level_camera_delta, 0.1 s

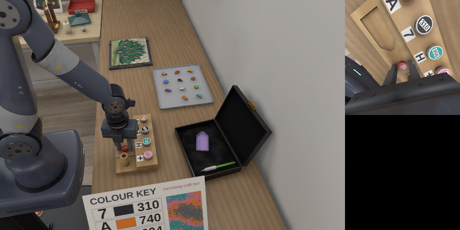R -182 726 577, 0 100 0, 100 0 -8, 31. Base. Camera 758, -2 70 71, 100 2 0

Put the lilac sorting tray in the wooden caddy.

R500492499500500500507 B500500500
